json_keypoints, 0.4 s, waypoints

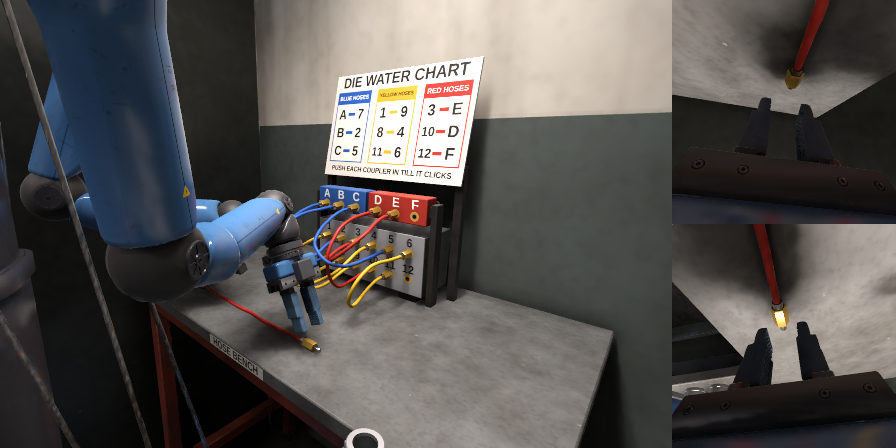R 342 -19 52, 16 -39 -91, 93 36 1, 30. L 202 364 60, -24 67 -70, -94 -35 -1, 30. Base. Camera 110 -599 384, 43 87 -22, 90 -44 1
{"right": {"points": [322.6, 27.8, 161.3, 318.4, -27.9, 52.2, 365.1, -9.9, 52.7]}, "left": {"points": [231.1, 283.0, 144.1, 178.4, 355.1, 60.1, 225.3, 372.4, 60.4]}, "base": [0.0, 0.0, 0.000]}

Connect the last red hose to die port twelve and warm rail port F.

{"right": {"points": [321.3, 30.9, 162.1, 316.1, -25.0, 53.2, 363.0, -7.6, 53.5]}, "left": {"points": [227.0, 284.5, 138.8, 173.2, 354.9, 54.2, 219.9, 373.0, 54.4]}, "base": [-0.2, -0.1, 0.000]}
